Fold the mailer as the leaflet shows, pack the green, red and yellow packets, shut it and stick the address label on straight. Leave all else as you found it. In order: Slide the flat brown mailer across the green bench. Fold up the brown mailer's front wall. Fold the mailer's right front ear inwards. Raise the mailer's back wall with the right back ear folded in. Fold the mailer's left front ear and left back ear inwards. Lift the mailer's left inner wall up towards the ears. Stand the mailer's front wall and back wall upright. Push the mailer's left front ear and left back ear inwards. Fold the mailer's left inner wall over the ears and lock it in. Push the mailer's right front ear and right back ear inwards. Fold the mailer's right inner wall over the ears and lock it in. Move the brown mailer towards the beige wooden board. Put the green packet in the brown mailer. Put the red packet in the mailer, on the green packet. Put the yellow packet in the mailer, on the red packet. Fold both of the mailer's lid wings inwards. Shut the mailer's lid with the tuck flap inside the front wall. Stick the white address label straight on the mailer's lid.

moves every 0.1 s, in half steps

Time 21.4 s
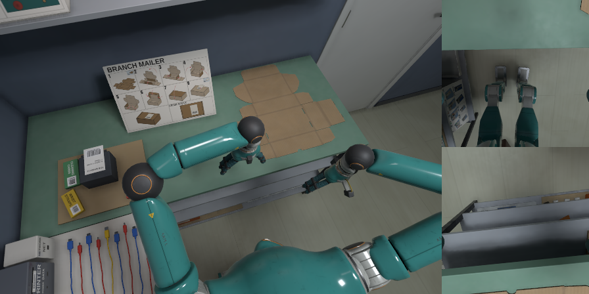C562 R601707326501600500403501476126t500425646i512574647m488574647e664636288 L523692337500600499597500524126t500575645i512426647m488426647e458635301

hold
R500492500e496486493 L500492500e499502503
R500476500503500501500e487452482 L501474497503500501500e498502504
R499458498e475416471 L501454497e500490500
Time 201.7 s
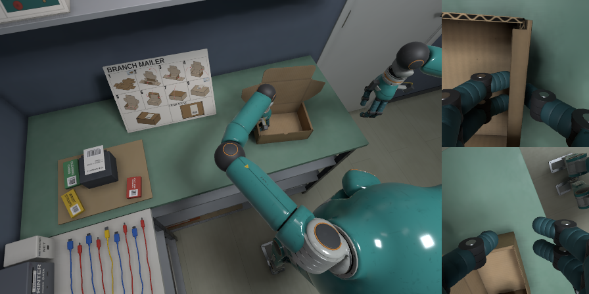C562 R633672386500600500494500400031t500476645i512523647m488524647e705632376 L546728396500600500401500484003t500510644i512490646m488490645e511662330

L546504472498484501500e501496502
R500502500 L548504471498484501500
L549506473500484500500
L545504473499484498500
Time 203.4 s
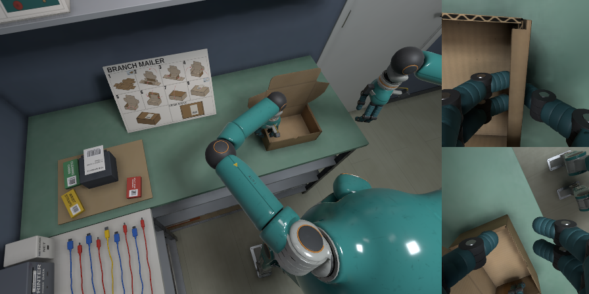C562 R627672381500600500489500401031t500476645i512523647m488524647e699632368 L552728388500600500403500474003t500510644i512490646m488490645e504662332

B498529483
B498531482
B498533481
B498534480
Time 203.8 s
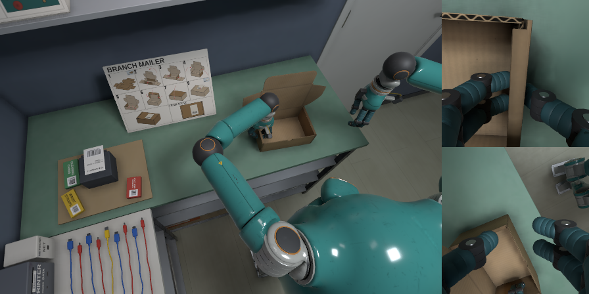C562 R620672376500600500484500401031t500476645i512523647m488524647e691632359 L545728387500600500402500480003t500510644i512490646m488490645e494662334

B498536478
B497538477
B497539477
B497539477
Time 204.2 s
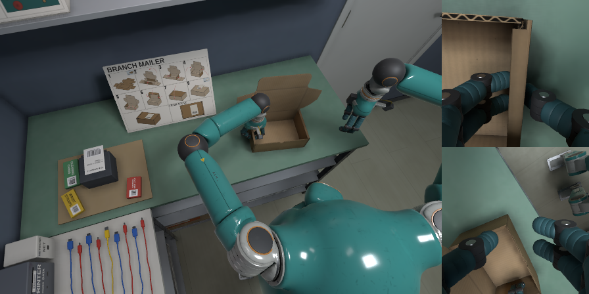C562 R611672370500600500477500403031t500476645i512523647m488524647e681632349 L537728386500600500401500487003t500510644i512490646m488490645e483662337

B498539477
B498539477
B498539477
B497538477
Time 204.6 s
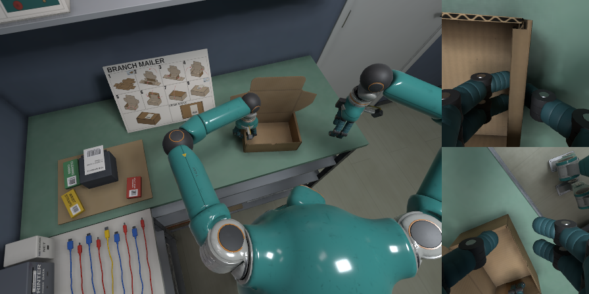C562 R601672365500600500470500404031t500476645i512523647m488524647e670632339 L529728386500600500400500494003t500510644i512490646m488490645e471662341

B497538477
B497537478
B498535480
B498533481
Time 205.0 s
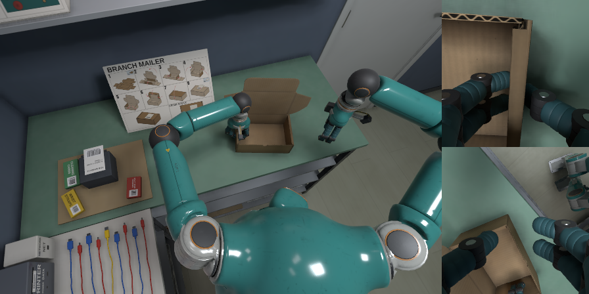C562 R592672361500600500464500407031t500476645i512523647m488524647e659632330 L521728386500600500400500500003t500510644i512490646m488490645e461662345

B498530482
B498528483
B498526484
B498523486
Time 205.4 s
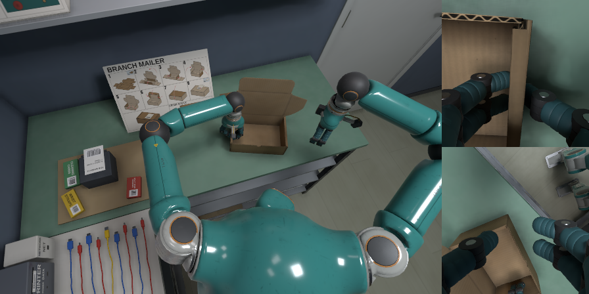C562 R585672358500600500460500409031t500476645i512523647m488524647e650632323 L516728387500600500400500505003t500510644i512490646m488490645e452662349

B499520488
Lt500475486i500523488m500520490 B499517490
B499514492
B499510494
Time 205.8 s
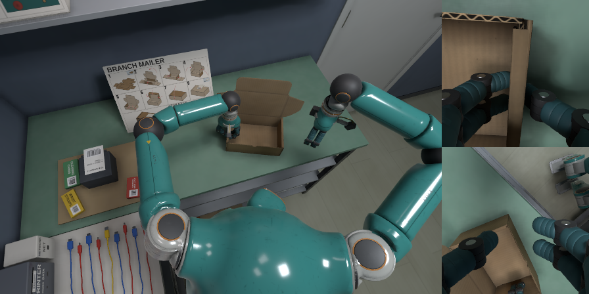C562 R581672357500600500457500410031t500476645i512523647m488524647e644632320 L512728388501600500400501508003t500510644i512490646m488490645e448662351

B499506496
hold
hold
hold
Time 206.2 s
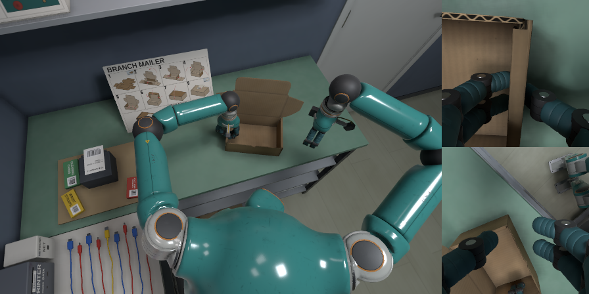C562 R580672356500600500457500410031t500476645i512523647m488524647e643632319 L512728388500600500400500508003t500510644i512490646m488490645e447662352

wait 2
L500496500t500483492i500515493m500513494
L500488500t500496499i500504499m500503499
L499458498t500501500i500499500m500499500
L493428492t500502500i500498500m500498500
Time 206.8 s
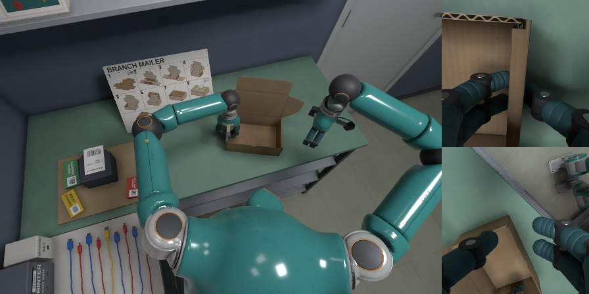C562 R580672356500600500457500410031t500476645i512523647m488524647e643632319 L512724387500600500400500508006t500512645i512489647m488489646e446660352

L470406485500496500500t500503499i500497499m500497499
L439404481500492500500t500505500i500494500m500495500
L405422478500492500500t500515500i500485500m500485501
L381448476498492501500t500521500i500479500m500475500e402462447
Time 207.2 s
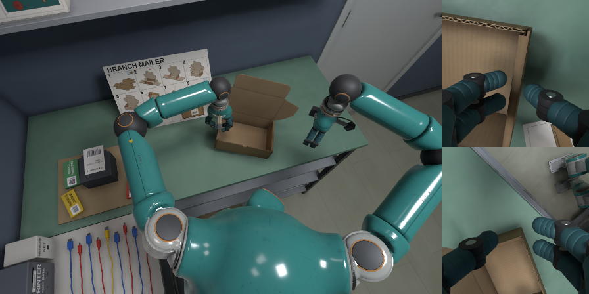C562 R580672356500600500457500410031t500476645i512523647m488524647e643632319 L500705384500600501400500504020t500519645i512482647m488482646e434650347

L371468468497492499500t500526500i500475500m500473500e396470432
L372480458497492499500t500524500i500475500m500476500e399476421
L375492447498490501500e403478409
L378496441498490501500t500509500
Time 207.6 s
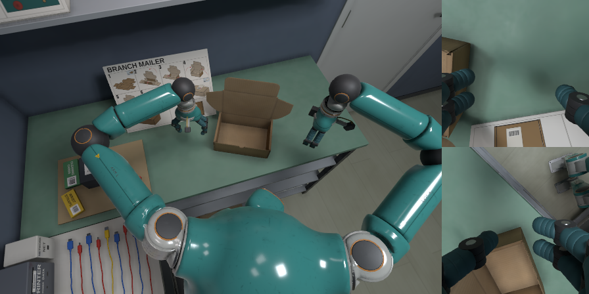C562 R580672356500600500457500410031t500476645i512523647m488524647e643632319 L472700375501600500400501497078t500548646i512453647m488452647e412644330

L378496438500492500500
L377500436498492501500
L377500436498492501500
L378498438498492501500
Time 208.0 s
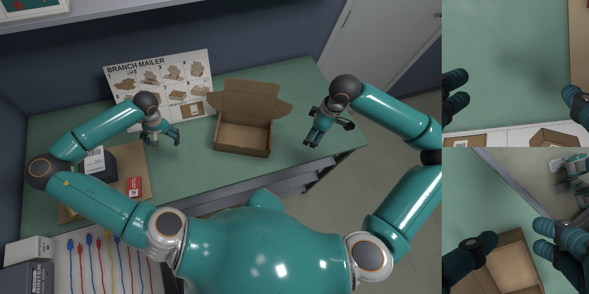C562 R580672356500600500457500410031t500476645i512523647m488524647e643632319 L446699361501600500400501491084t500551646i512450647m488450646e397637304

L378498438498492501500
L378498438498490501500
L377498436500490500500
L377498436500492500500e511460398
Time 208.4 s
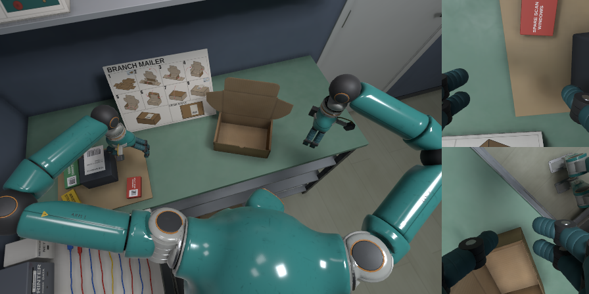C562 R580672356500600500457500410031t500476645i512523647m488524647e643632319 L420699347501600500401501484084t500551646i512450647m488450646e395625278

L378498438501492502500
L378498438499492503500
L377498436498492501500
L378498438498492501500
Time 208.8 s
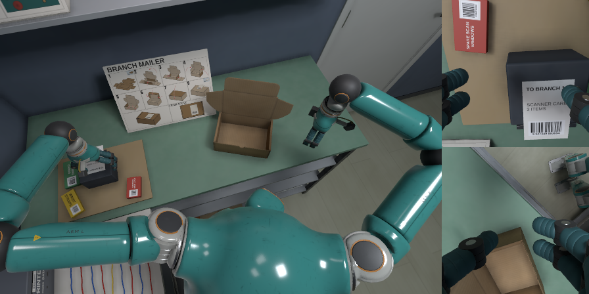C562 R580672356500600500457500410031t500476645i512523647m488524647e643632319 L394698333501600500402501479084t500551646i512450647m488450646e399619261

L377498436498490501500
L377498436500490500500
L378498438501492502500
L388498442499494503500
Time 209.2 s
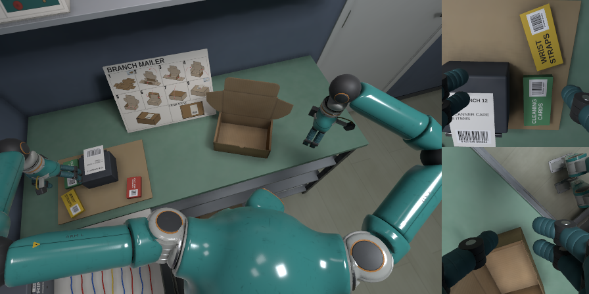C562 R580672356500600500457500410031t500476645i512523647m488524647e643632319 L367698319501600500404501472084t500551646i512450647m488450646e401618256

L431498462499496503500
hold
L498500501
hold
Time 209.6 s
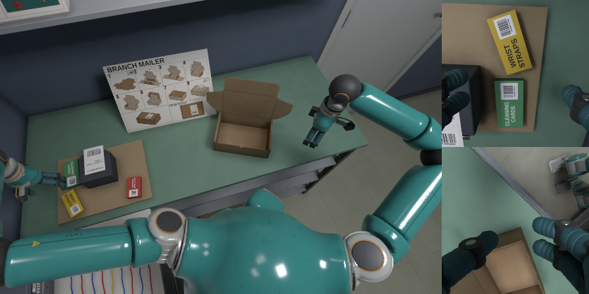C562 R580672356500600500457500410031t500476645i512523647m488524647e643632319 L358697315500600500405500470084t500551646i512450647m488450646e400619256

L499504505t500503500i500497500m500497500
L485518530500496500500t500511500i500488500m500488500
L470536555500494500500t500520500i500481500m500481500
L462544569499494498500t500514501i500483500m500484500
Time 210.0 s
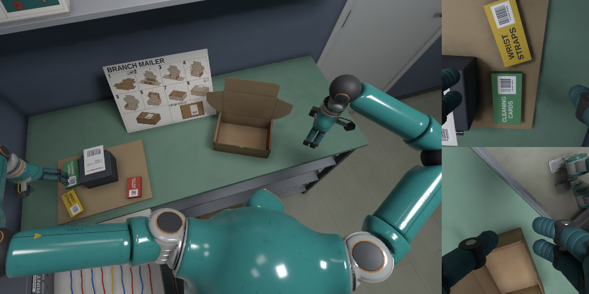C562 R580672356500600500457500410031t500476645i512523647m488524647e643632319 L355701320500600500405500468106t500562646i512439647m488439647e398622263

L461544570500494500500t500509500m500490500
L462544569501494502500t500505500
L464540561501494502500t500503499m500499500
L479526538
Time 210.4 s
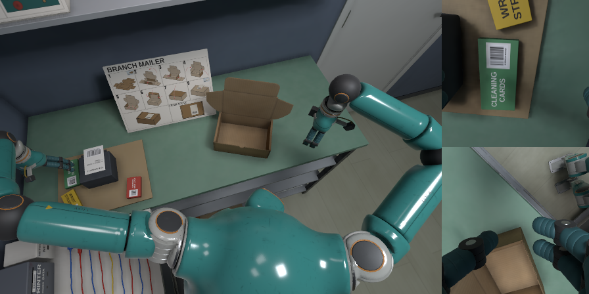C562 R580672356500600500457500410031t500476645i512523647m488524647e643632319 L347710335501600500407501464126t500573646i512429647m488429647e393631281

L492510514
hold
L502498499
L501502502
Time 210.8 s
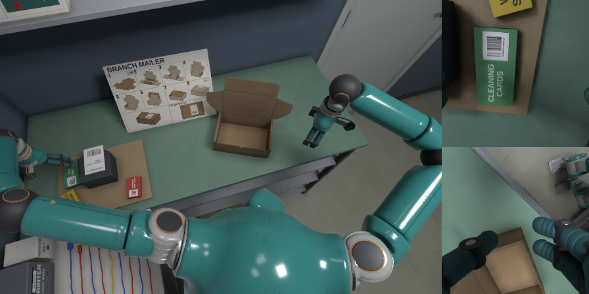C562 R580672356500600500457500410031t500476645i512523647m488524647e643632319 L346712337500600500407500463126t500573645i512429647m488429647e393632283

L495522510500502500500
L491544517498504501500
L496560512
L499564505
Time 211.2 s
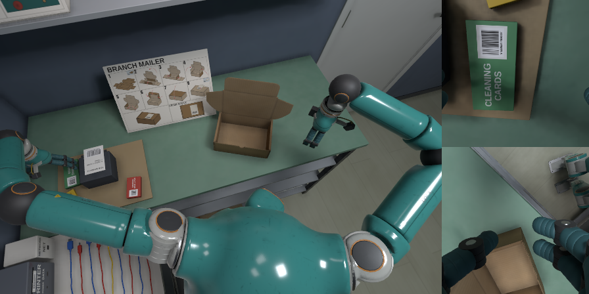C562 R580672356500600500457500410031t500476645i512523647m488524647e643632319 L345720339500600500406500465126t500573645i512429647m488429647e393636288

L500558500
L500548500
L500536500
L500526500
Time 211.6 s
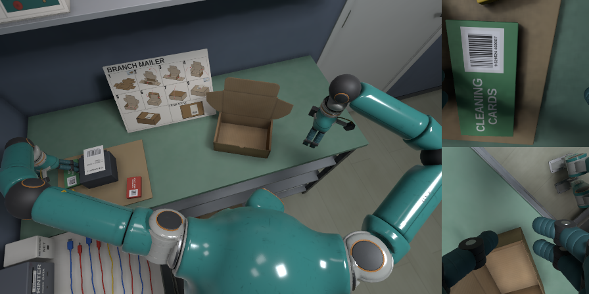C562 R580672356500600500457500410031t500476645i512523647m488524647e643632319 L345730339500600499406500465126t500573645i512429647m488429647e393640291

L500514500
hold
L500500500
hold
Lt500495500i500503500m500504500
Lt500494500i500504500m500505500
Lt500495500i500504500
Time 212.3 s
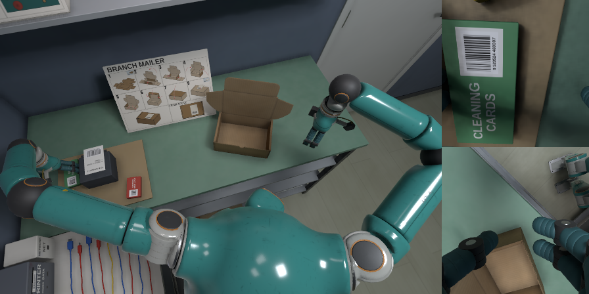C562 R580672356500600500457500410031t500476645i512523647m488524647e643632319 L345732339500600500406500465118t500567646i512433647m488433647e393641292

Lt500497500i500504500m500504500
Lt500497500i500504500m500504500
Lm500504500
Lt500497500i500503500m500504500
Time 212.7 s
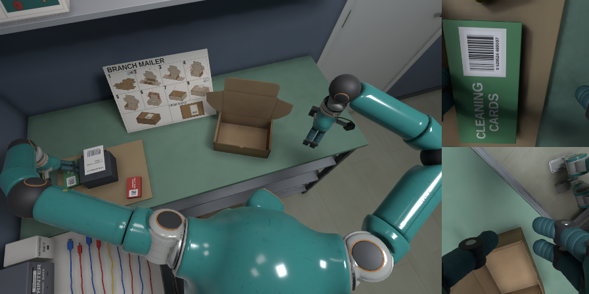C562 R580672356500600500457500410031t500476645i512523647m488524647e643632319 L345732339500600500406500465110t500564646i512437647m488438647e393641292

Lt500497500i500503500m500504500
Lt500497500i500503500m500504500
Lt500497500i500503500m500504500
Lt500497500i500503500m500504500
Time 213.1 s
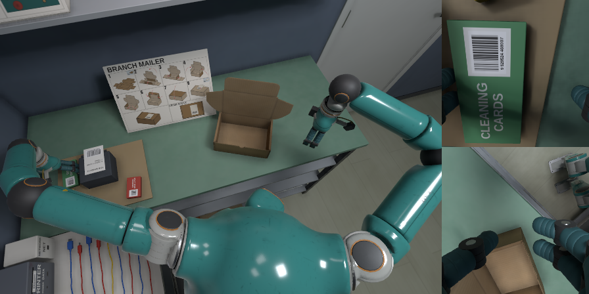C562 R580672356500600500457500410031t500476645i512523647m488524647e643632319 L345732339500600500406500465102t500560646i512441647m488442647e393641292

Lt500497500i500503500m500505500
Lt500497500i500503500m500505500
Lt500497500i500503500m500505500
Lt500497500i500504500m500505500
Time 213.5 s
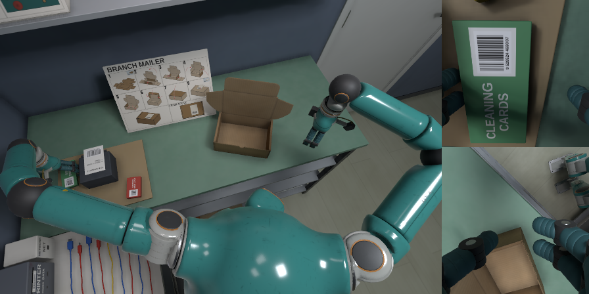C562 R580672356500600500457500410031t500476645i512523647m488524647e643632319 L345732339500600500406500465094t500556646i512444647m488447647e393641292

Lt500497500m500505500
Lt500497500i500504500m500505500
Lt500497500i500504500m500505500
Lt500497500i500504500m500505500
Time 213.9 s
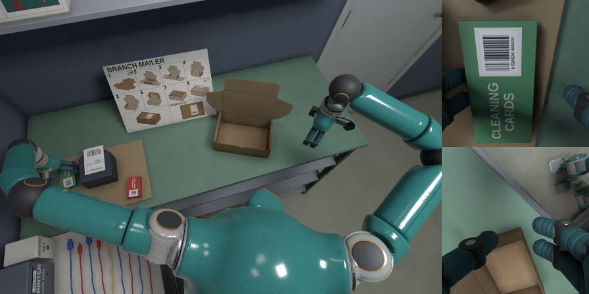C562 R580672356500600500457500410031t500476645i512523647m488524647e643632319 L345732339500600500406500465086t500553646i512448647m488452647e393641292

Lt500497500i500504500m500505500
Lt500497500i500504500m500505500
Lt500496500i500504500m500505500
Lt500496500i500504500m500505500
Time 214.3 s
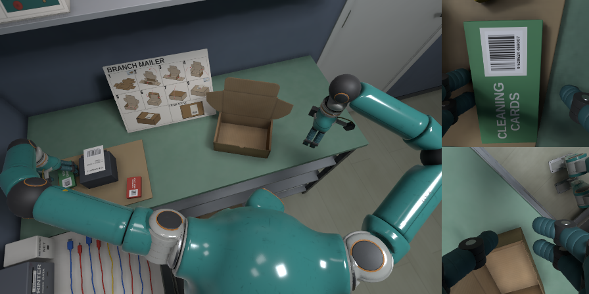C562 R580672356500600500457500410031t500476645i512523647m488524647e643632319 L345732339500600500406500465077t500549646i512452647m488457647e393641292

Lt500496500i500504500m500505500
Lt500497500i500504500m500505500
Lt500497500i500504500m500505500
Lt500497500i500505500m500505500
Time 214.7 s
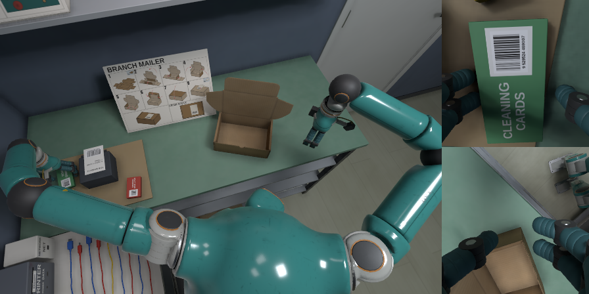C562 R580672356500600500457500410031t500476645i512523647m488524647e643632319 L345732339500600500406500465069t500545646i512456647m488462647e393641292

Lt500496500i500505500m500505500
Lt500495500i500505500m500505500
Lt500495500i500505500m500505500
Lt500495500i500505500m500505500
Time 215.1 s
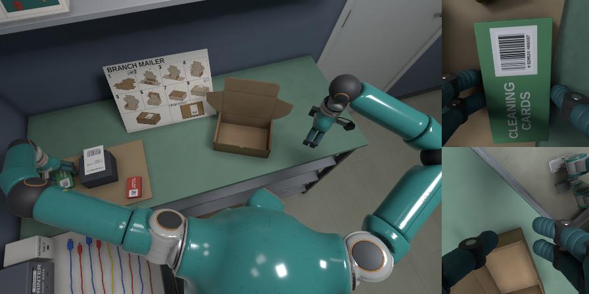C562 R580672356500600500457500410031t500476645i512523647m488524647e643632319 L345732339500600500406500465059t500540646i512461647m488467647e393641292

Lt500495500i500505500m500505500
Lt500500499i500505500m500500499
Lt500501500i500505500
Lt500498500i500501500m500502500
Lt500492499i500504499m500505499
Lt500487498i500507499m500509499
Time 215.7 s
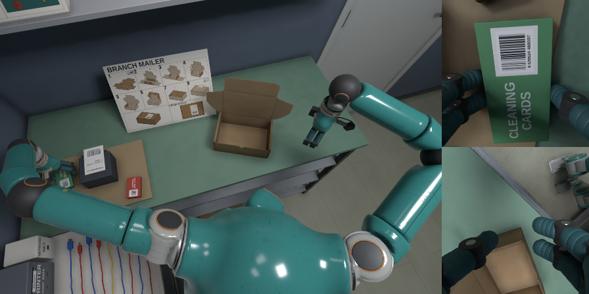C562 R580672356500600500457500410031t500476645i512523647m488524647e643632319 L345732339500600500406500465055t500538645i512465647m488468646e393641292

Lt500485497i500510498m500511498
Lm500511498
Lt500486498i500511498m500512498
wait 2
L500498500
L500488500
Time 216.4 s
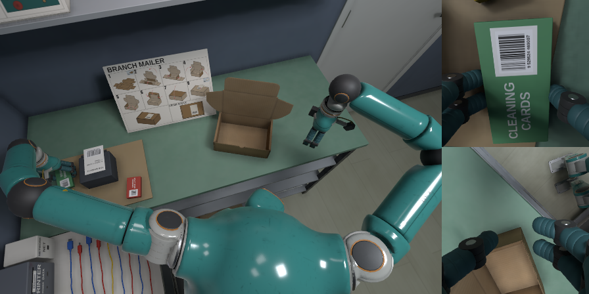C562 R580672356500600500457500410031t500476645i512523647m488524647e643632319 L345732339500600500406500465053t500537645i512466647m488468646e393641292

L500474500
L500446500
L500420500
L502392499
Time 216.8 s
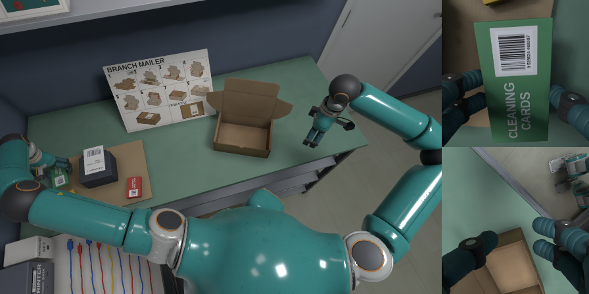C562 R580672356500600500457500410031t500476645i512523647m488524647e643632319 L345721339499600500406499465053t500537645i512466647m488468646e393636288

L502380499
L499420498
L500472500
hold
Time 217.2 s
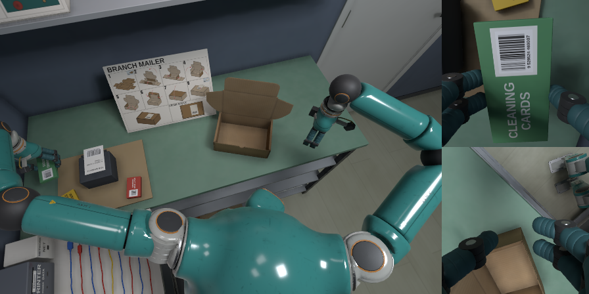C562 R580672356500600500457500410031t500476645i512523647m488524647e643632319 L345704339499600500406499465053t500537645i512466647m488468646e393632284

hold
hold
hold
hold
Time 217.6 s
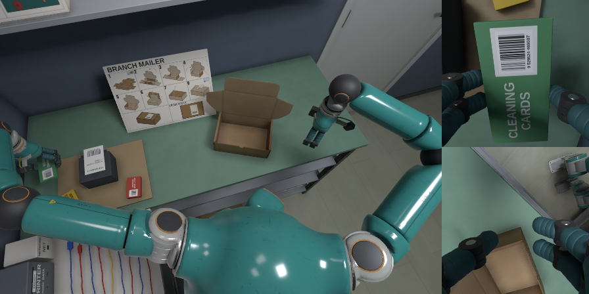C562 R580672356500600500457500410031t500476645i512523647m488524647e643632319 L345705339500600500406499465053t500537645i512466647m488468646e393632284

L500498500
hold
hold
hold
L549498519500504500500
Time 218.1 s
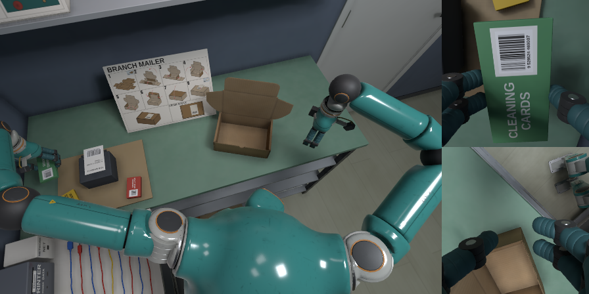C562 R580672356500600500457500410031t500476645i512523647m488524647e643632319 L346704339499600499406499465053t500537645i512466647m488468646e393632284

L597498537500508500500
L616498542500510500500
L616498542502510499500
L615498543501512497500
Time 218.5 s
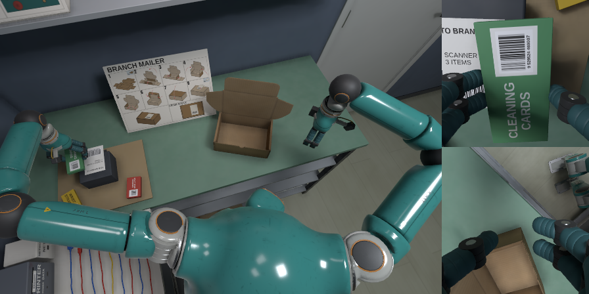C562 R580672356500600500457500410031t500476645i512523647m488524647e643632319 L370704349499600500404499472053t500537645i512466647m488468646e394629280

L615498543499512498500
L615500543499510498500
L615498543500510500500
L615498543500510500500
